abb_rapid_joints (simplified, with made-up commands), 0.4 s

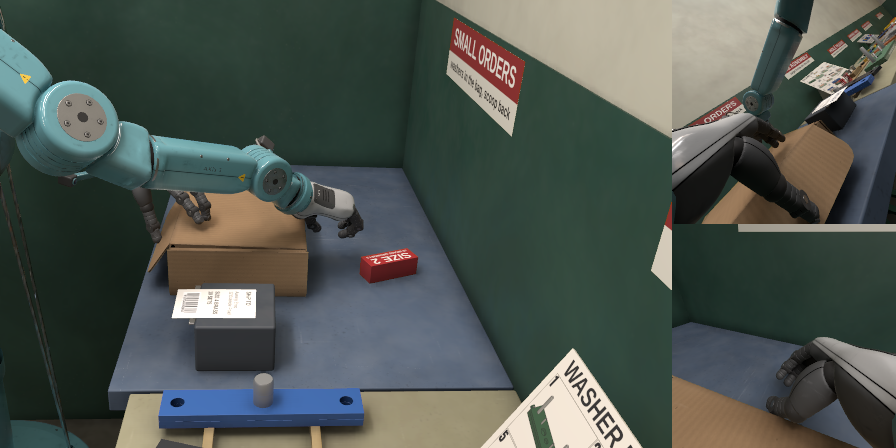R joints 47 6 -47 42 37 -22 47, 643 -50 63, 15 58 -80, 98 -19 4, 28, tips 15 27 124, 21 69 125, 4 69 125. L joints 5 16 -47 99 -5 -17 18, 392 -46 77, 41 -39 -82, -61 55 -57, 96, tips 17 10 124, 21 -100 125, 4 -101 125. Torso joints 378. Base. Camera 372 -1062 561, 24 87 -42, 97 -24 7
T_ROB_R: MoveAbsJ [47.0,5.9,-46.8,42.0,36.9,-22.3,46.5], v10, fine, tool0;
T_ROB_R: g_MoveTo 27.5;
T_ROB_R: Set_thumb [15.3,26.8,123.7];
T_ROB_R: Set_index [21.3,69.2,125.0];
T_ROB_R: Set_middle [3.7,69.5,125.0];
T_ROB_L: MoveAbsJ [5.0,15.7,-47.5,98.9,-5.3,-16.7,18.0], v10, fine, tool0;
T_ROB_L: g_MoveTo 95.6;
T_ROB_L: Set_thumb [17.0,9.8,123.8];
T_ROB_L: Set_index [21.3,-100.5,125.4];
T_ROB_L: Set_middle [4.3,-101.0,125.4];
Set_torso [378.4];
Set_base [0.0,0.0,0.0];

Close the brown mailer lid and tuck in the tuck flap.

T_ROB_R: MoveAbsJ [46.7,5.9,-46.7,42.2,36.2,-22.3,47.0], v10, fine, tool0;
T_ROB_R: g_MoveTo 35.6;
T_ROB_R: Set_thumb [15.0,18.4,125.0];
T_ROB_R: Set_index [21.1,68.5,125.1];
T_ROB_R: Set_middle [3.8,69.0,125.3];
T_ROB_L: MoveAbsJ [6.8,15.6,-47.6,96.8,-5.3,-13.7,17.6], v30, fine, tool0;
T_ROB_L: g_MoveTo 82.3;
T_ROB_L: Set_thumb [8.0,-3.2,125.9];
T_ROB_L: Set_index [21.3,-101.0,125.1];
T_ROB_L: Set_middle [4.3,-101.3,124.7];
Set_base [-0.1,0.0,0.0];
